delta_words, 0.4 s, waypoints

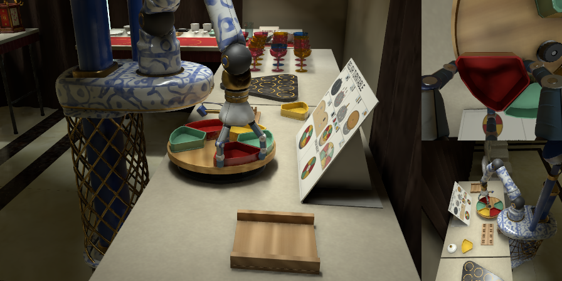R 57 497 1074, 0 100 1, 65 -1 76, 118, tips 0 -68 147, 59 33 147, -57 32 147. Base. Camera 574, -1 39 92, 100 2 0

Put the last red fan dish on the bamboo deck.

R right 0 tipaway 0 open 13t500494500i506504500m495504500 B500500500
